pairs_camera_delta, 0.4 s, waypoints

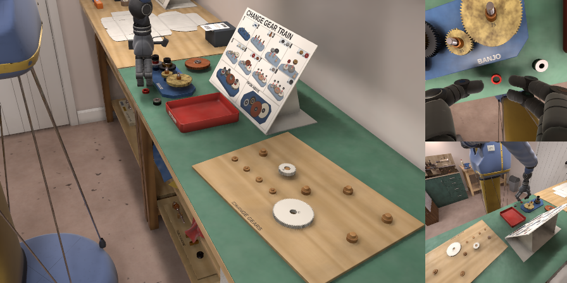R -236 -214 1564, -2 84 55, 9 55 -83, 44, tips 0 -34 159, 15 32 160, -15 32 160. Base. Camera 1571, 1 -84 -54

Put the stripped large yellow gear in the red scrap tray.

position x=+64 y=-46 z=-15 rotation rx=-0.1 ry=+0.0 rz=+0.1 grip=+3 thumb thumb_x=+0 thumb_y=-1 thumb_z=+0 index index_x=+0 index_y=+2 index_z=+0 middle middle_x=+0 middle_y=+2 middle_z=+0 | base forward=+0 left=+0 turn_left=+0.0
